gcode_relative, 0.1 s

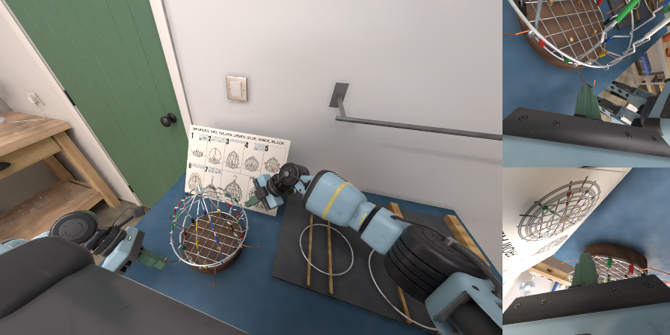R 528 152 85, -12 65 -75, -64 -63 -43, 0. L 261 319 86, 13 -65 -75, -64 -63 43, 0. Base. Head 18 40. Camera 165 26 580, 73 24 -64, 31 -95 0

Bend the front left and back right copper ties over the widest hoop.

T1 G91 G1 X-4.6 Y2.5 Z4.5 A0.0 B0.0 C0.0 S0.1
T2 G91 G1 X5.4 Y-3.4 Z5.2 A0.0 B0.0 C0.0 S0.2
